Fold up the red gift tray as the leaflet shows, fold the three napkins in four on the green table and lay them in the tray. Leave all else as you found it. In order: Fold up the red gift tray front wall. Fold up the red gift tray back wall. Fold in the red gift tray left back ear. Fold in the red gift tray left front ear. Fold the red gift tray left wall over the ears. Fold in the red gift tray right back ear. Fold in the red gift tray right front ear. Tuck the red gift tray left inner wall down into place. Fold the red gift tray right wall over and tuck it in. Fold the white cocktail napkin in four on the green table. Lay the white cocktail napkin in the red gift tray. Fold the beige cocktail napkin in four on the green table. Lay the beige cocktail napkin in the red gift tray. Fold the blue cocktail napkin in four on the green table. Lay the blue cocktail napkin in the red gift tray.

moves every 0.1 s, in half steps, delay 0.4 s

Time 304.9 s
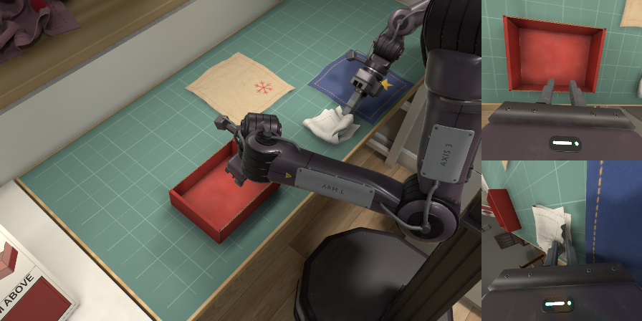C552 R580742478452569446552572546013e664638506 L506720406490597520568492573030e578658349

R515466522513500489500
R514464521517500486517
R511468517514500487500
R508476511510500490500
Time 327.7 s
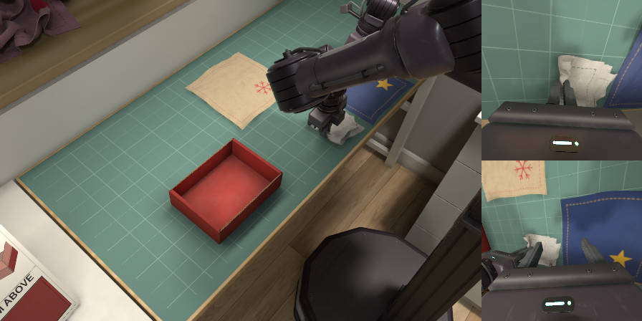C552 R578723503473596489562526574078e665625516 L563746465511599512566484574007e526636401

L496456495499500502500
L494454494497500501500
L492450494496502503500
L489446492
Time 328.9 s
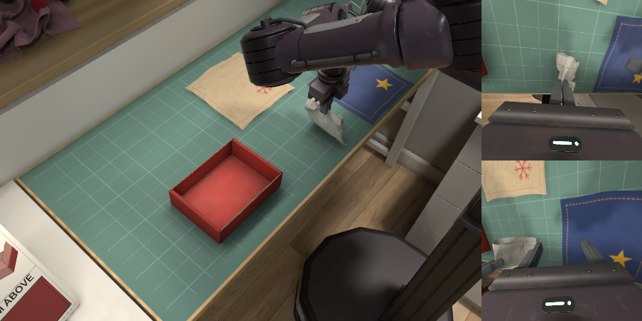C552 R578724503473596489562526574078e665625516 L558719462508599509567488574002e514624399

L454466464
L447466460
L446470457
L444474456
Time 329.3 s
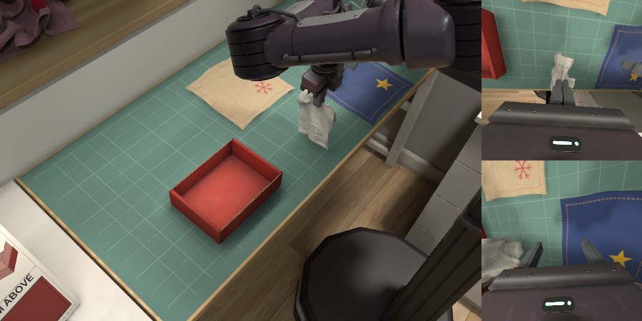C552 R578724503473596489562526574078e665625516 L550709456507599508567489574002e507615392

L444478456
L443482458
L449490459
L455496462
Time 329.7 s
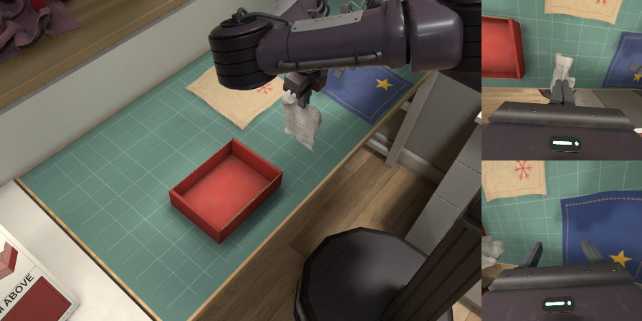C552 R578723503473596489562526574078e665625516 L538702448507599508567489574002e502609379

L457500466
L459500467
L461502468
L461502468
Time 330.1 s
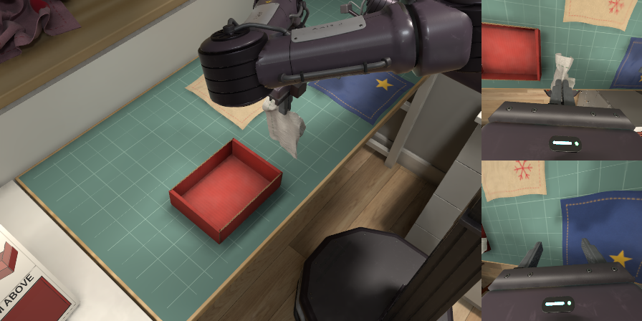C552 R578724503473596489562526574078e665625516 L526700439507599508567489574002e500605367

L463504467
L465508468
L471508473
L479506480
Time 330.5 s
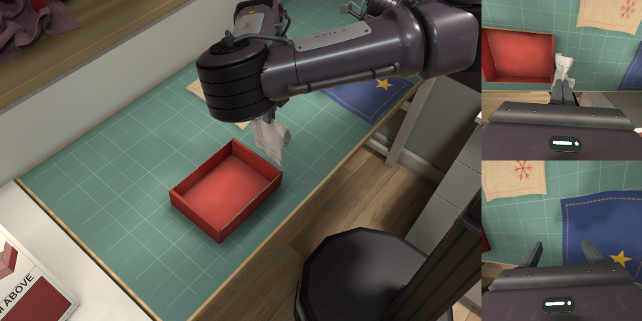C552 R578724503473596489562526574078e665625516 L517700432507599508567489574002e500603359

L489504487
hold
hold
hold
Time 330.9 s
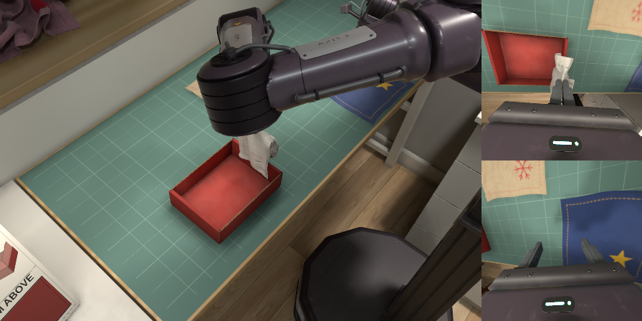C552 R578723503473596489562526574078e665625516 L510702426507599508567489574002e501602353

hold
hold
L504500502
hold
L503498499
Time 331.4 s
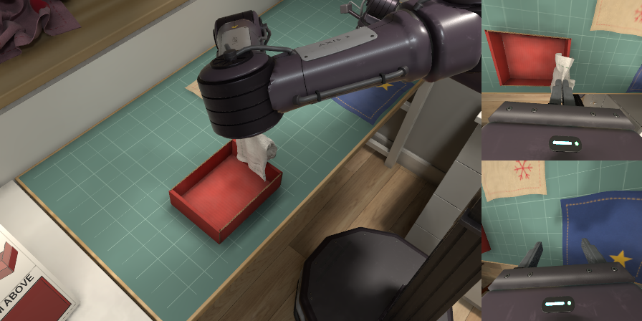C552 R578724503473596489562526574078e665625516 L509702426507599508567489574002e501602353

hold
hold
hold
hold
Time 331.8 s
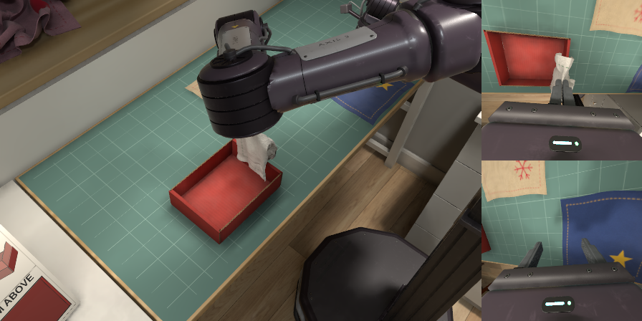C552 R578723503473596489562526574078e665625516 L510702426507599508567489574002e501602353

hold
L492502494
L484504487
L480510482501500498500
L476514481
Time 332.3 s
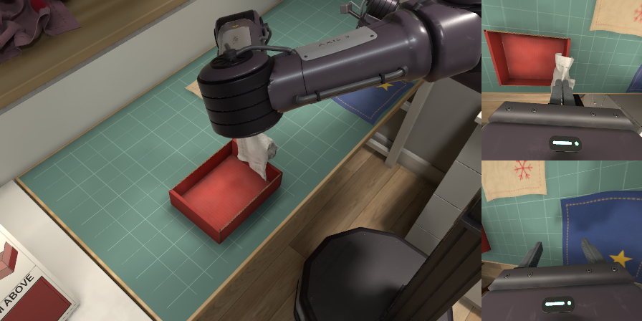C552 R578723503473596489562526574078e665625516 L510702426507599508567489574002e501602353

L475520482503500499500
L481524485504500497500
L486530488504500497500
L490534493504500497500
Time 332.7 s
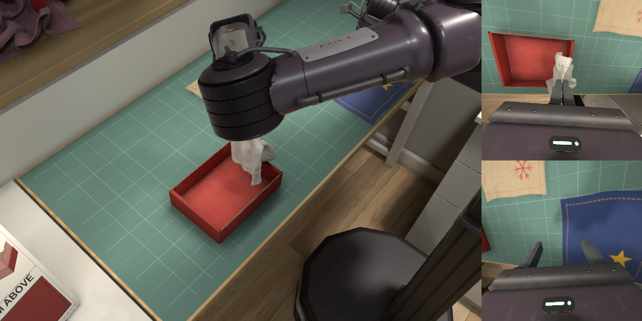C552 R578724503473596489562526574078e665625516 L506704423508599508567489574002e502602351

L490534493504500497500
L490534490506500497500
L489530487506500497500
L486526483505500496500
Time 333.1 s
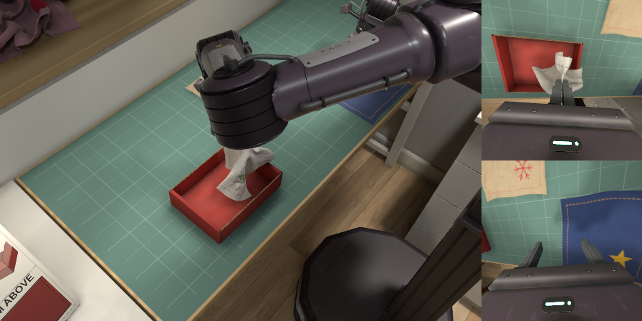C552 R578723503473596489562526574078e665625516 L502709421510599510566486574002e502603349

L485524481506500494500
L485522478507500495500
L481520476507498495500
L479518475507498495500
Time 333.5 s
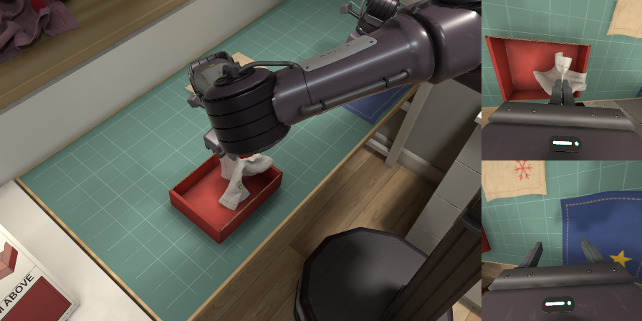C552 R578724503473596489562526574078e665625516 L499717419512598514566482573002e503606349

L483512477507500495500
L489506483505500496500
L496502491
hold
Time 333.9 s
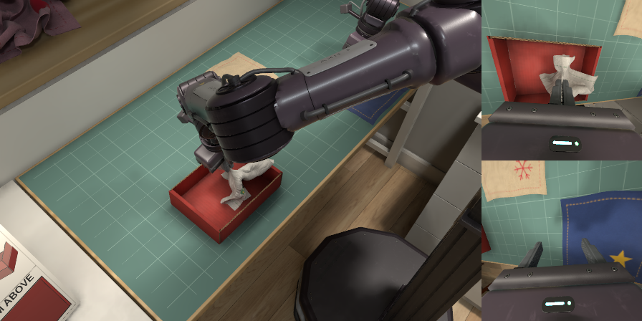C552 R578723503473596489562526574078e665625516 L495723414517597518565475572002e504607347

hold
hold
hold
hold
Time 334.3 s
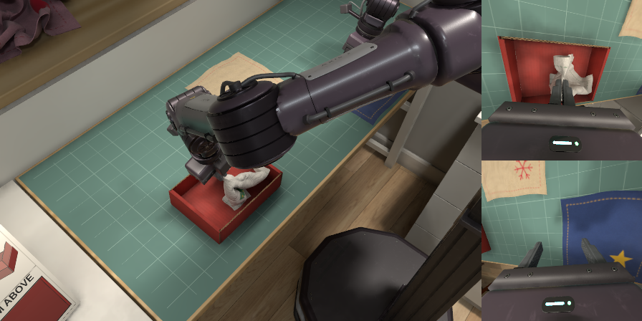C552 R577723503473596489562526574078e665625516 L492725410520596522564471571002e505608346

hold
hold
hold
L504486502498500504500
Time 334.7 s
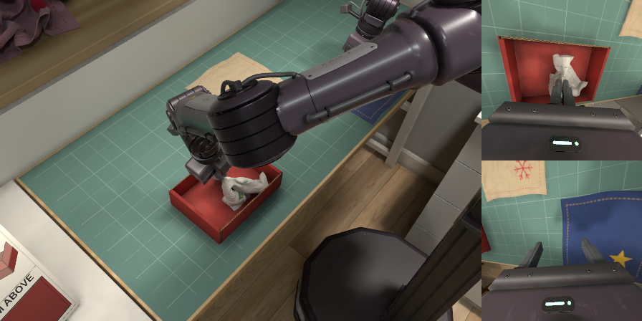C552 R578723503473596489562526574078e665625516 L492725411520596521564471572002e505608346

L505472503495500504500
L508458506492500507500
L511448508490500510500
L515444510491502509500
L516442513492502507500
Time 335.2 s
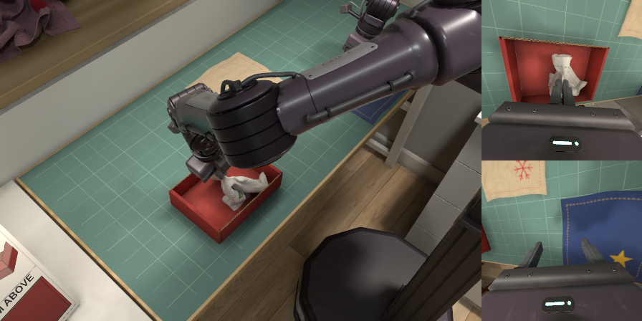C552 R577723503473596489562526574078e665625516 L492722411518596520564473572002e505606345

L517438511493500505500
L519438510493500505500
L524440511494500503500e493478510
L527446510494500503500
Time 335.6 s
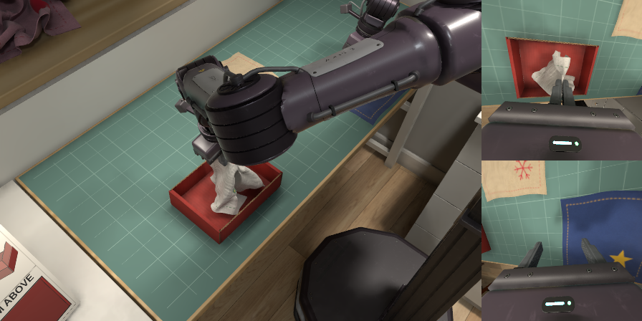C552 R578723503473596489562526574078e665625516 L495710414511598513566483573002e504602343

L531462514
L538478523499500502500
L547486532499500502500
L556490539497500501500
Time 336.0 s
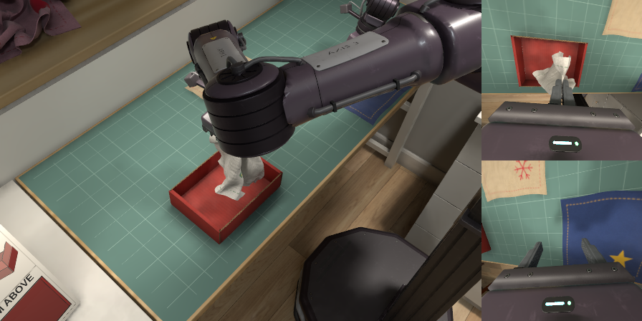C552 R577723503473596489562526574078e665625516 L499698416508599509566488574002e504598343

L565492544
L571492549
L571494549
L568496550
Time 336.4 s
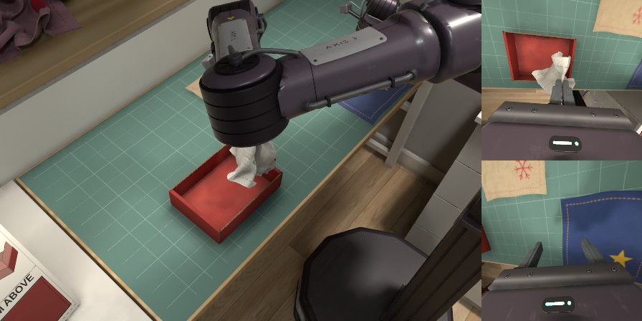C552 R578723503473596489562526574078e665625516 L509693423507600507566490574002e502598349

L565500548
L563504547e501514578
L562508549
L561510551
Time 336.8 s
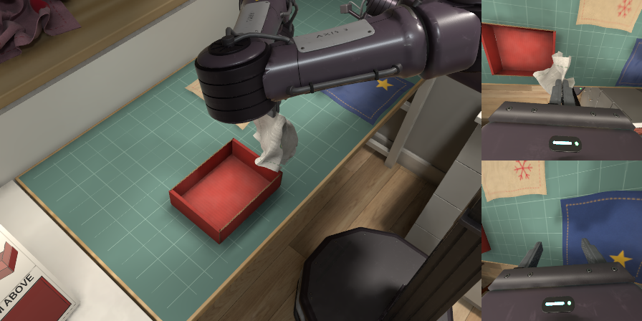C552 R578724503473596489562526574078e665625516 L524692434506600507566491574002e500602362

L562514549e514506585
L560518548e519500587
L556518548
L555520545500500500500
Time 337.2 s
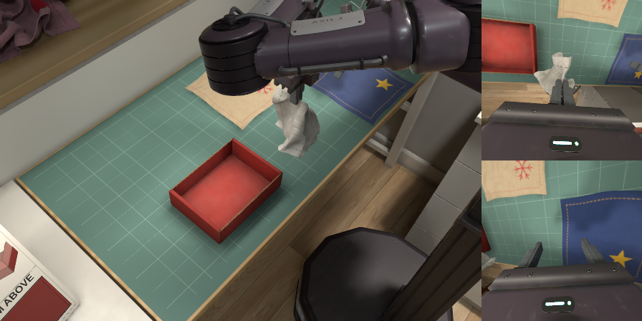C552 R578724503473596489562526574078e665625516 L536694444507600506566491574002e500605374

L551520541
L545518538
L542518536503500499500
L537518533
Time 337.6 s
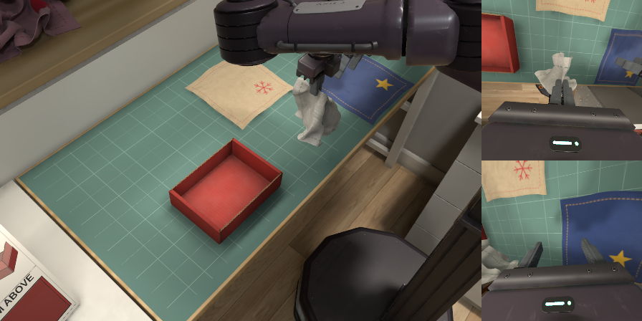C552 R578724503473596489562526574078e665625516 L551699457506600506566491574002e505608396

L533520531504500497500
L532520529506500497500
L524516522506500497500
L516510513
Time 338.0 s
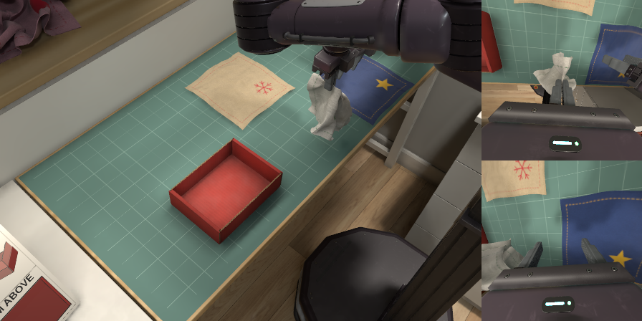C552 R578724503473596489562526574078e665625516 L560703466507600507566491574002e512612406

L506504506
L502500501501500498500
hold
hold
